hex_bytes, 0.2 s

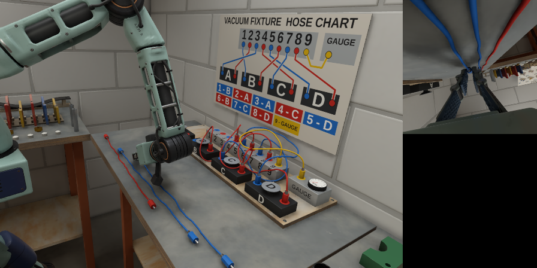R -180 408 827, -47 47 74, -84 1 -54, 14. Base. Camera 1287, 2 36 93, 100 -6 0

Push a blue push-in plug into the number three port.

73B7B672D7BF89972AFFF800800800
